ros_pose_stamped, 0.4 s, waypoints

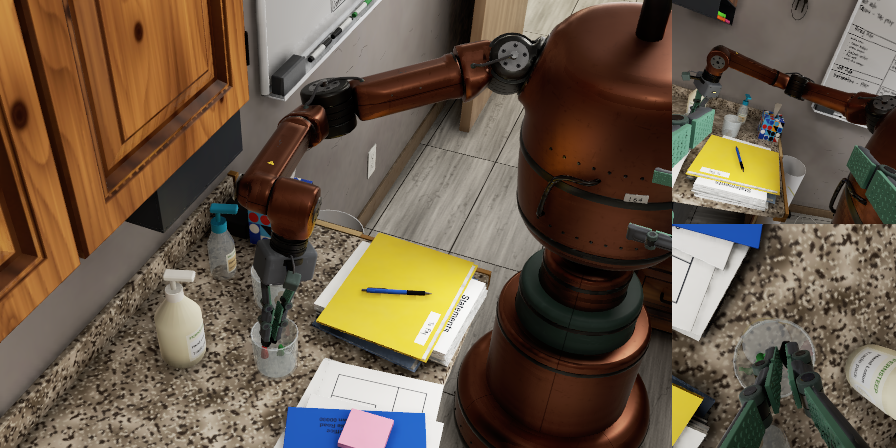R 685 -486 98, 21 -11 -97, 72 -66 23, 8. L 443 63 397, -12 -99 -7, -99 11 8, 138. Camera 1582 31 1192, -71 -31 -63, -41 91 1
right_pose: {position: {x: 0.6847, y: -0.4865, z: 0.0984}, orientation: {x: 0.907, y: 0.403, z: 0.075, w: 0.095}}
right_gripper: {position: 0.0082}
left_pose: {position: {x: 0.4429, y: 0.0627, z: 0.3973}, orientation: {x: 0.507, y: -0.527, z: 0.431, w: 0.528}}
left_gripper: {position: 0.1380}

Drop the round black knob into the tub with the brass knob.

right_pose: {position: {x: 0.6336, y: -0.5152, z: 0.1412}, orientation: {x: 0.886, y: 0.437, z: 0.080, w: 0.133}}
right_gripper: {position: 0.0000}
left_pose: {position: {x: 0.4427, y: 0.0627, z: 0.3973}, orientation: {x: 0.507, y: -0.527, z: 0.431, w: 0.528}}
